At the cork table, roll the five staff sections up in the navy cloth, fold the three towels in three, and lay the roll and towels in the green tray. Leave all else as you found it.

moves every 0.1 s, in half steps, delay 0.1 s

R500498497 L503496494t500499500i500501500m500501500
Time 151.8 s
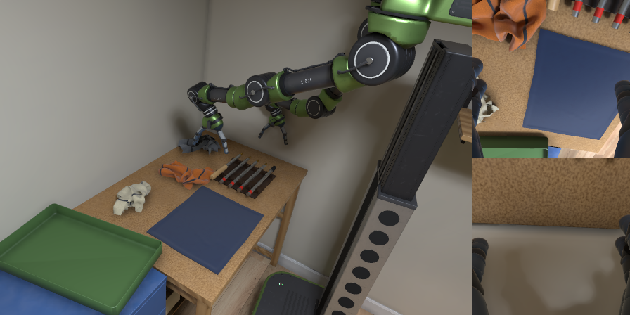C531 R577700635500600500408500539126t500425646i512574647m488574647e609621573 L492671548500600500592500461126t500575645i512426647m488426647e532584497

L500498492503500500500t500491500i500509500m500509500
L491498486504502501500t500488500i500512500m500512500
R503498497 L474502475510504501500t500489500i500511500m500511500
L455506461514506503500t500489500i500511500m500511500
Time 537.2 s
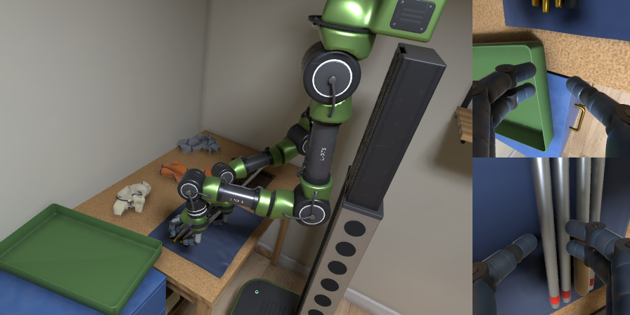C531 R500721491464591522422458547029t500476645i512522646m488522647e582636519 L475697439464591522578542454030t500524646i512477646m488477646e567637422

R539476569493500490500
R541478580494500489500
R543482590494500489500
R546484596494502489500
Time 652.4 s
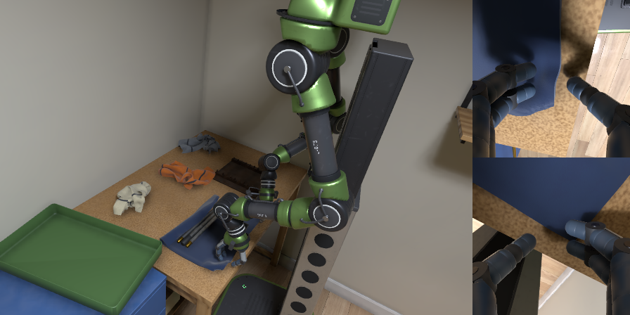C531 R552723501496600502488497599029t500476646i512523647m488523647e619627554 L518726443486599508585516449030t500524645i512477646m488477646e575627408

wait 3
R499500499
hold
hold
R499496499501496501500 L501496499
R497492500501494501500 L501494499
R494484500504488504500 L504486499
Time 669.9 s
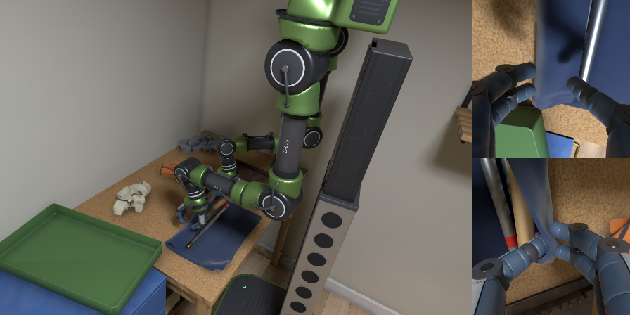C531 R503708515470594518419465548000t500493643i512507645m488507645e588637535 L479711470480597513583524450030t500524645i512477646m488477646e546637425

R503498500t500514493m500489495
R503498500499500499500i500488495
Rm500488495
Rt500515492i500487494
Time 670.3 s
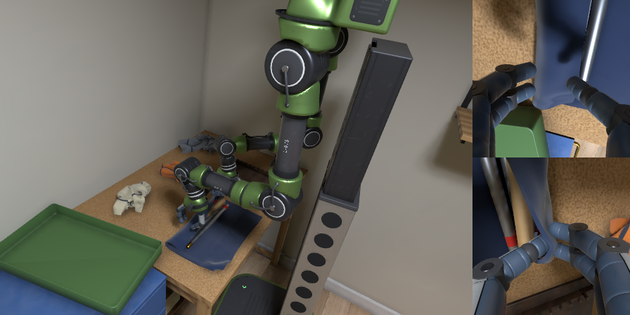C531 R503708515470594517419466548000t500493643i512506645m488506645e588637535 L479711470479597513583524450030t500524645i512477646m488477646e546637425

Rm500488494
Rt500516492i500487494m500487494
Lt500502500i500498500m500498500
L504502499
L508508497
L513514496
L516520493
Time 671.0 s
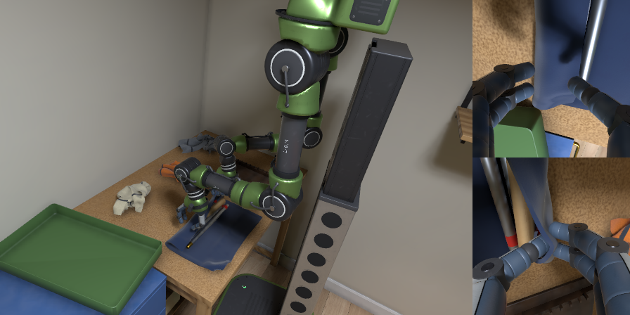C531 R503708515471594517419466548000t500494643i512506645m488506645e588637535 L479712470479597513583524450034t500526645i512475646m488475646e546637425

L520526491
L521530490
L520528491
L517524494
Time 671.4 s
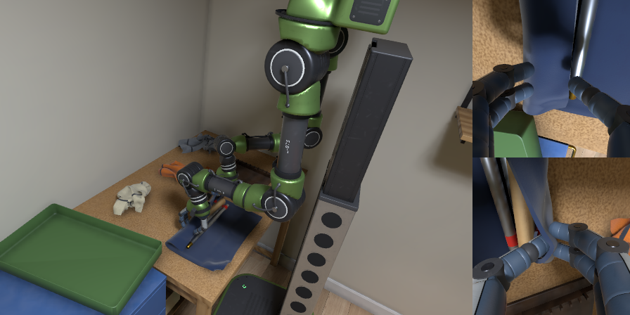C531 R503708515471594517419466548000t500494643i512506645m488506645e588637535 L482716469480597513583524450034t500526645i512475646m488475646e548637424

L513518496
L510510496
L506504497
hold
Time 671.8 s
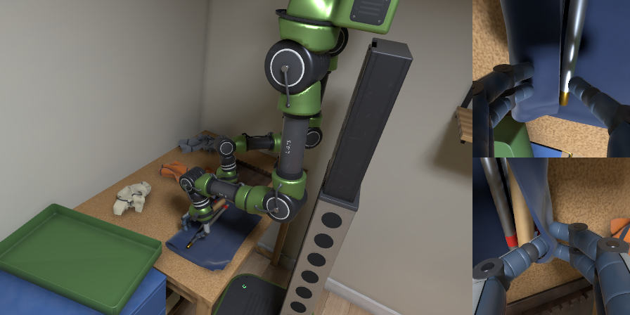C531 R503708515471594517419466548000t500494643i512506645m488506645e588637535 L484720468479597513583524450034t500526645i512475646m488475646e549637423

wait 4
L503498500
hold
hold
hold
L503504500
L503506500
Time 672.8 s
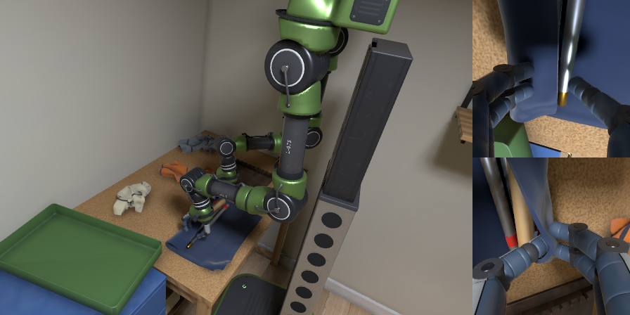C531 R503708515471594517419466548000t500494643i512506645m488506645e588637535 L484720468479597513583524450034t500526645i512475646m488475646e549637423

L503506500
hold
hold
hold
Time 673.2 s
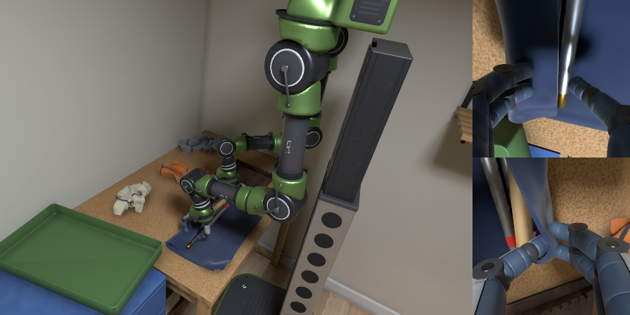C531 R503708515471594517419466548000t500494643i512506645m488506645e588637535 L484721468479597513583524450034t500526645i512475646m488475646e549637423

L501504499
L501506499
hold
hold
L501500501
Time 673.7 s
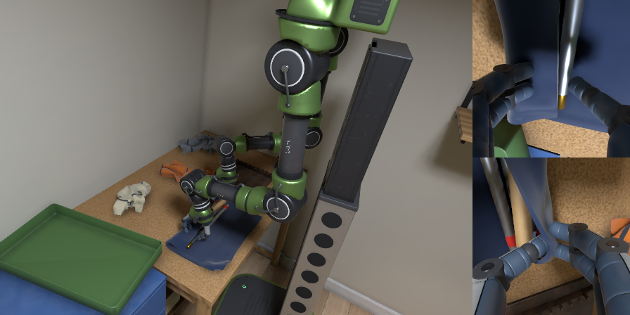C531 R503708515471594517419466548000t500494643i512506645m488506645e588637535 L484722468480597513583524450034t500526645i512475646m488475646e549637423

hold
hold
hold
L501504499
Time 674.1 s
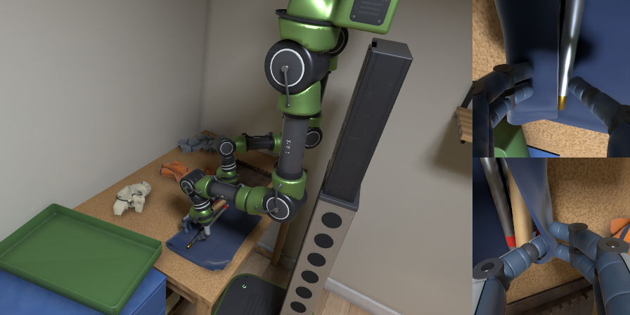C531 R503708515471594517419466548000t500494643i512506645m488506645e588637535 L484722468479597513583524450034t500526645i512475646m488475646e549637423

L501506499
L501506499
hold
hold
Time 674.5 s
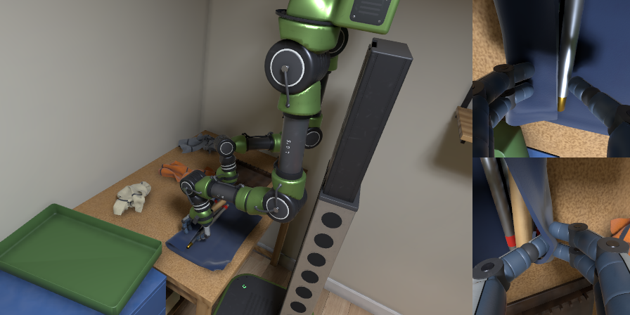C531 R503708515471594517419466548000t500494643i512506645m488506645e588637535 L484723468479597513583524450034t500526645i512476646m488475646e549637423

Li500500501
hold
Li500499501
L501502501
L501506501
L500508500
hold
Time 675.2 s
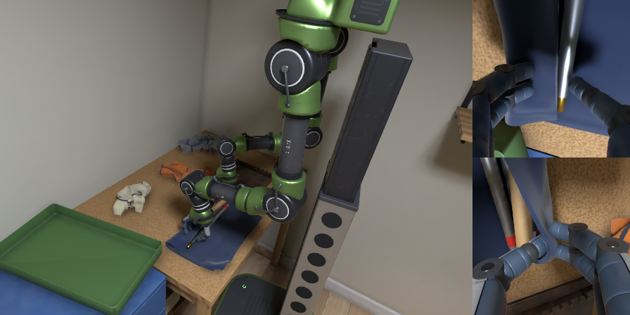C531 R503708515471594517419466548000t500494643i512506645m488506645e588637535 L484723468479597513583524450034t500526645i512476647m488475646e548637423

hold
Lm500501500
Li500498500
hold
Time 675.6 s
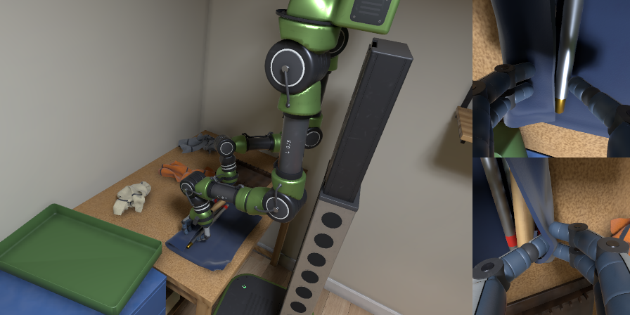C531 R503708515471594517419466548000t500494643i512506645m488506645e588637535 L484724468479597513583524450034t500526645i512476647m488475646e548637424

hold
L501500501500500503500t500498500i500501501m500502501
L499498501501500504500t500495500i500504500m500505500
L499498501503500506500i500504500
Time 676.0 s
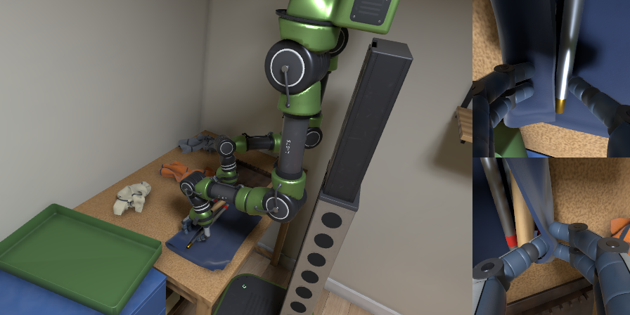C531 R503708515471594517419466548000t500494643i512506645m488506645e588637535 L484724468479597513583525450032t500525645i512477646m488476647e549637423

L499498501503500506500t500495500i500505500m500506500
L499498501503500506500t500495500i500504500m500505500
L499498501503500506500t500497499i500501500m500502499
L499498501503500506500t500490496i500506498m500507497
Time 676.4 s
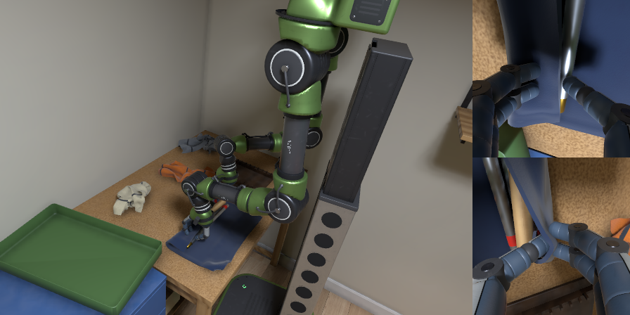C531 R503708515471594517419466548000t500494643i512506645m488506645e588637535 L484723468476596515582528451021t500520645i512482646m488482647e550636422

Lt500484493i500512496m500513495
Lt500484494i500513496m500513496
Li500509497
Lt500498500i500503500m500503500
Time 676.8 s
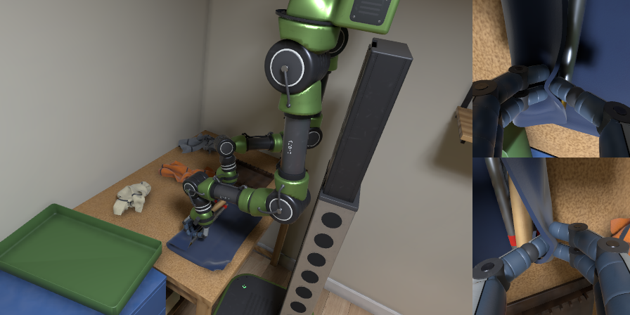C531 R503708515471594517419466548000t500494643i512506645m488506645e588637535 L483723468474595516582531451000t500506640i512491643m488492643e551636422

Lt500501502i500501501m500501501
Lt500502502i500500501m500499501
Lt500498500i500503499m500503500
L500498500503500503500t500490495i500509496m500509496
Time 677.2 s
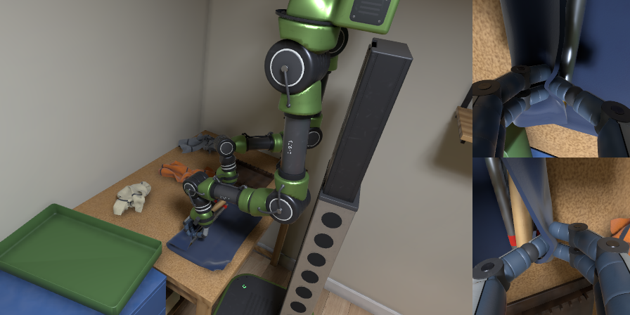C531 R503708515471594517419466548000t500494643i512506645m488506645e588637535 L483723468474595516582531451000t500507642i512491645m488491644e551636422

L499498501503500506500t500487493i500512495m500512495
L497496503504500507500
L497496503503500506500t500488494
L497496503504500507500
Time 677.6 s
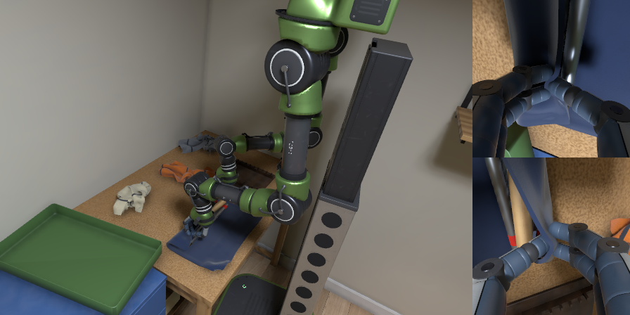C531 R503708515471594517419466548000t500494643i512506645m488506645e588637535 L483723469471594517581534452000t500506641i512493644m488493644e551636421

hold
hold
hold
hold
L500494500
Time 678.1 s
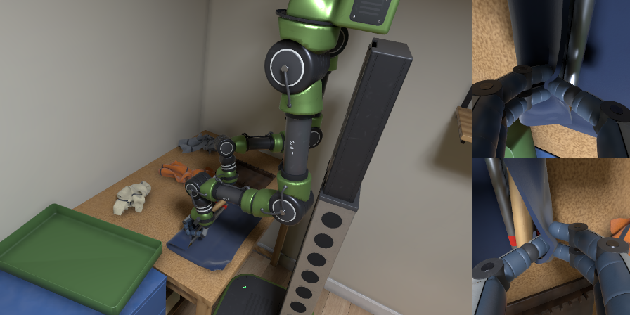C531 R503708515471594517419466548000t500494643i512506645m488506645e588637535 L482722469469593519580537452000t500506641i512493644m488493644e553636420

L499490501
L497482503
L496474504499500499500
L493466504497500497500
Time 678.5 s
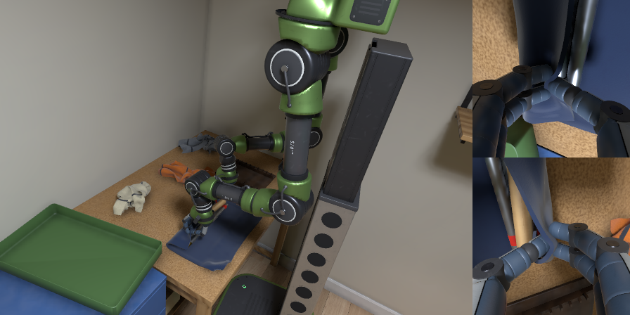C531 R503708515471594517419466548000t500494643i512506645m488506645e588637535 L482720469469593519580537452000t500506641i512493644m488493644e553636420

L490460507499500496500
L489460506
L487460507499500499500
L490462507
